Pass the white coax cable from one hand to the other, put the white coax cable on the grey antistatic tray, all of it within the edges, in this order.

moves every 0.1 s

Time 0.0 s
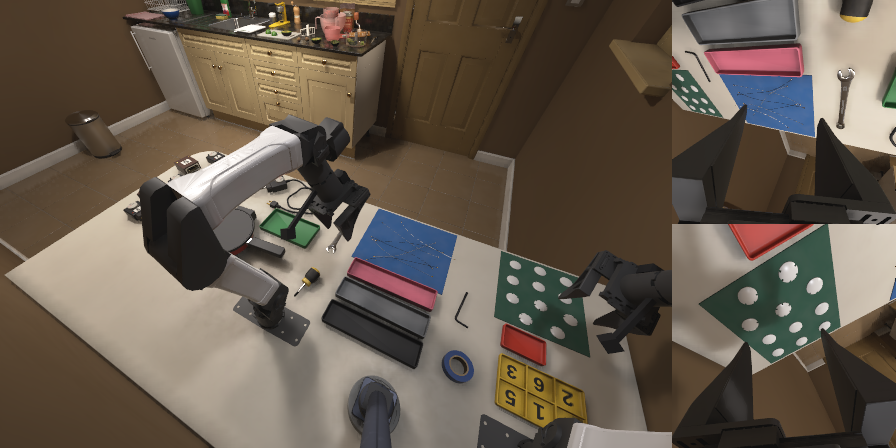C548 R630632309502591541428473564075 L501620350540591499440528575075

hold
L504500505502503500500
L510501512505508501490
L520503519508516502500
L531505526511525503488
L544506535515536503500
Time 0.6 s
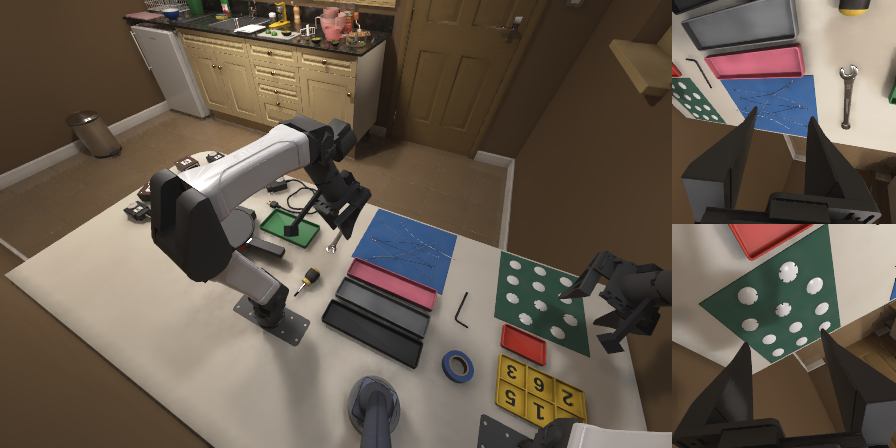C548 R630632309502591541428473564075 L504621352538593496446525580053

L553507542518546503489
L557510544518554503500
L557514543517559505488
L556519542516563505500
L555524541515565505491
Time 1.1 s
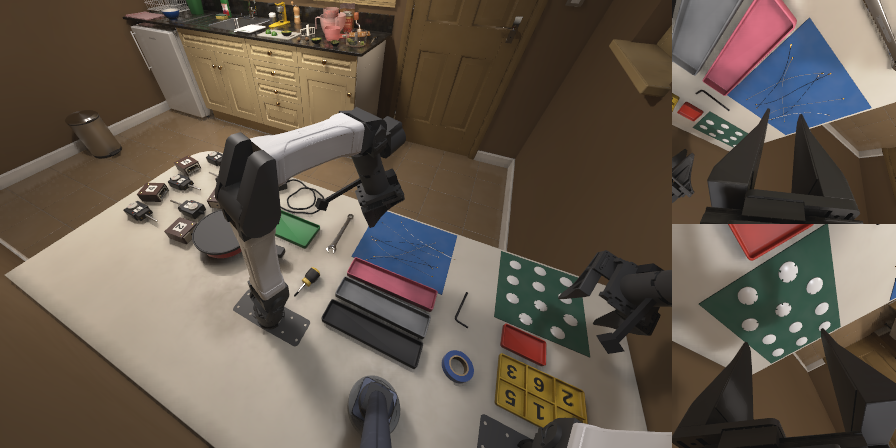C548 R630632309502591541428473564075 L521624363531595492491512599030

L553531539514565505500
L550538538512564505500
L548544536511563505500
L548549535510561505500
L544549531508556504500
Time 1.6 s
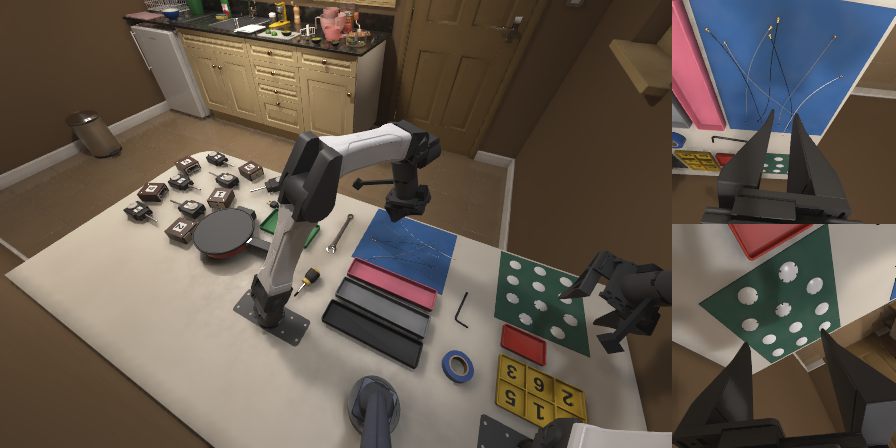C548 R630632309502591541428473564075 L544637378519597487561498579021

L539546526507550504500
L530538520505541503500
L521529514504532503500
L513519508
L507511504502515502500
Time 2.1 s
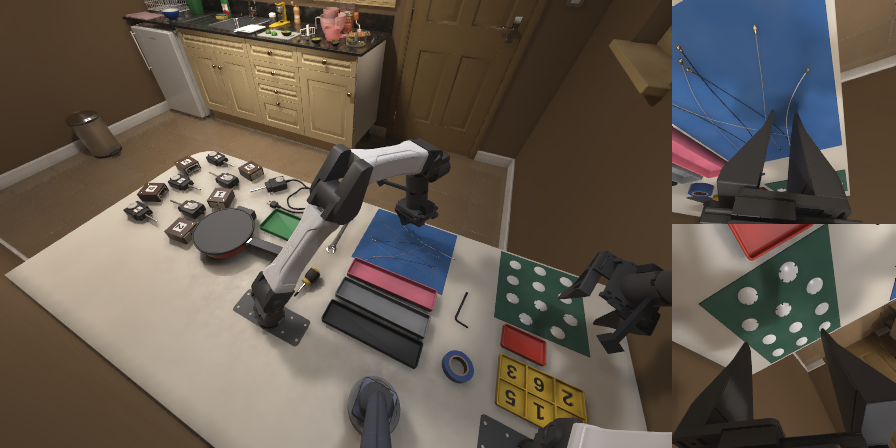C548 R630632309502591541428473564075 L555650386512598486589496546021

hold
hold
hold
L502509500502504505500
L502513501504505508497
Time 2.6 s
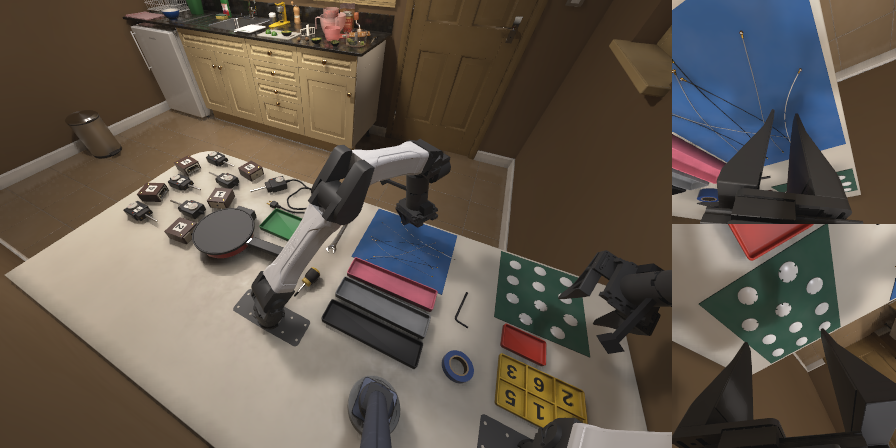C548 R630632309502591541428473564075 L556651387511598487591495540021

L503519502507507513497
L503526502508509516500
L501528502508509516500
L499526502506507514500
L496526502504505511500
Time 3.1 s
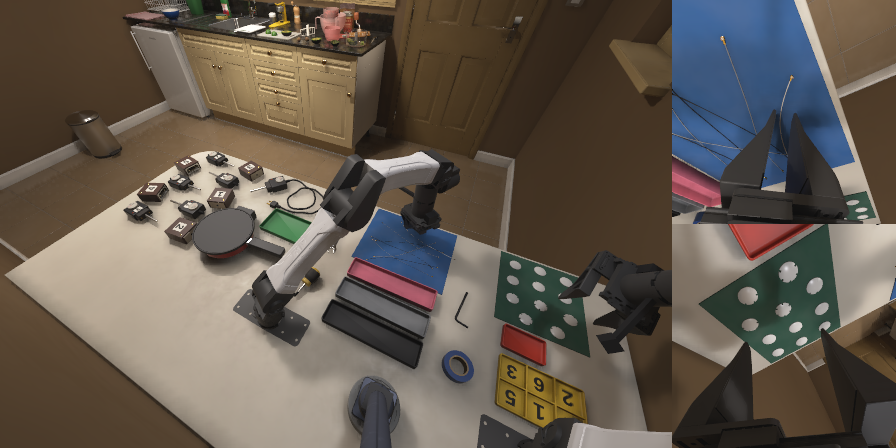C548 R630632309502591541428473564075 L558657388499600494594503534018

L497525503
L497525502
L499524502502503503500
L502516503503503501500
L504507504504502498500
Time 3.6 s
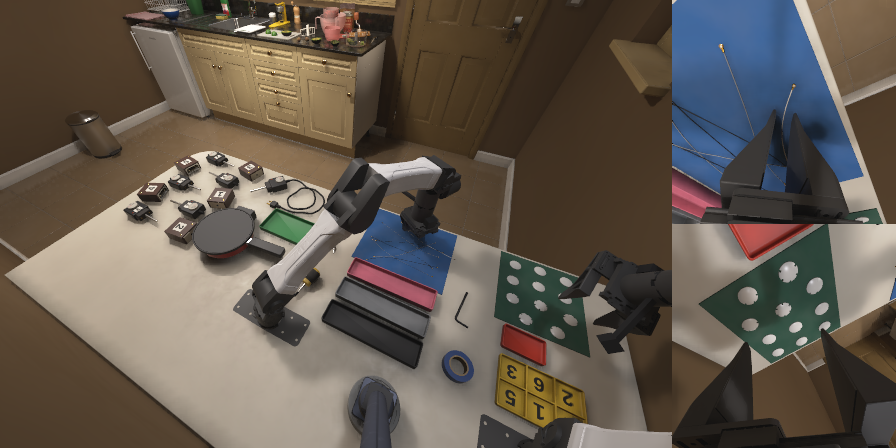C548 R630632309502591541428473564075 L557659388495600497594505533018

L505505504
L505504504503502498482
L505505504502502498500
hold
hold
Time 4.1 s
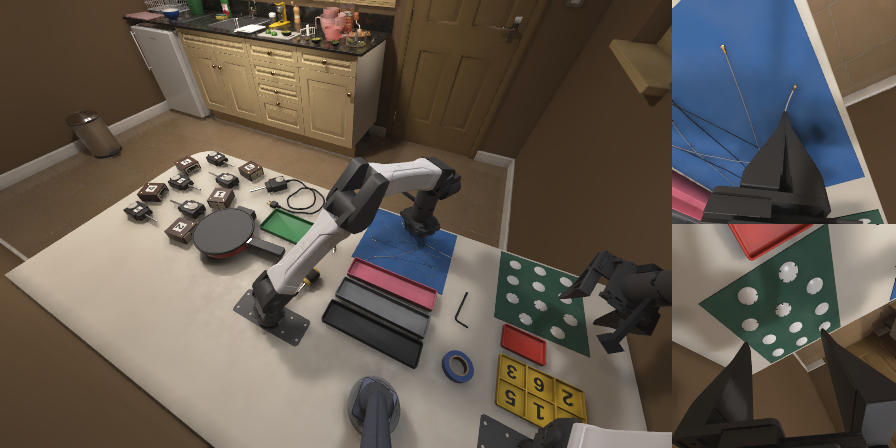C548 R630632309502591541428473564075 L557659388495600498594505533000

L506503504
L505496503
L504489504
L498492509500501500500
L492497515499500502500
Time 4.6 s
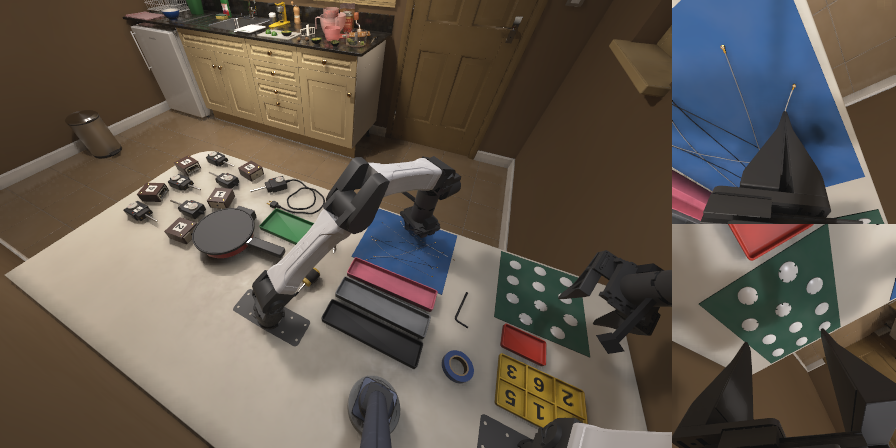C548 R630632309502591541428473564075 L557659389495600498594505533000

L489497519499500503500
L487500522
L485507517
hold
hold
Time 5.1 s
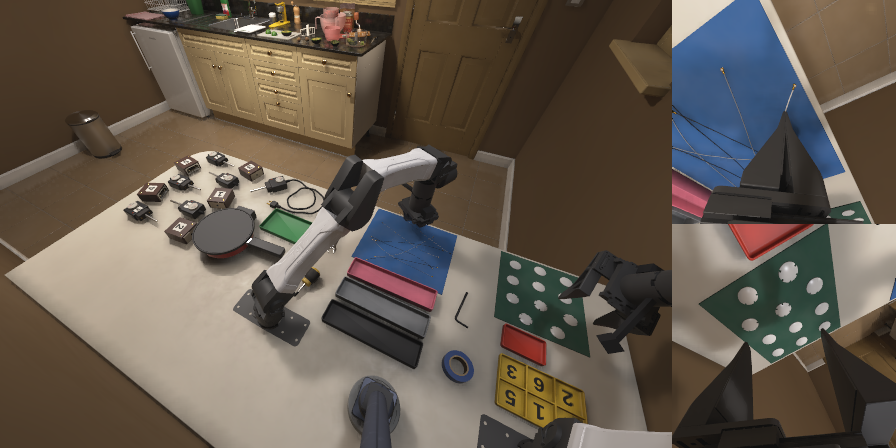C548 R630632309502591541428473564075 L556655395497600499594503535000

L493511499
hold
hold
hold
hold
